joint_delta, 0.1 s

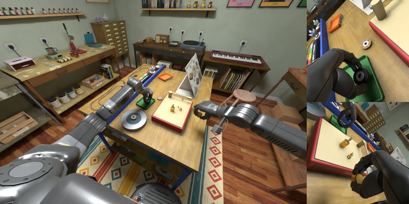R joints 75 47 -84 107 58 -38 11, 502 -86 127, 32 9 -94, 53 81 26, 18, tips 15 31 124, 24 60 124, 6 67 125, -10 43 56, -22 41 51. L joints 47 32 -33 76 41 -69 8, 600 275 49, 0 1 -100, -98 18 0, 37, tips 15 -21 124, 24 -73 125, 6 -73 125, -10 -42 57, -22 -41 51. Torso joints 329. Base. Camera 58 29 578, 69 25 -68, 34 -94 0

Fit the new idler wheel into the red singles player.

R500500500500500500500485t500511497i499498499m499491497r500500500l500500500 L522506507521514464503485t500487498i500506499m500507499r499499499l500500500 B500500500
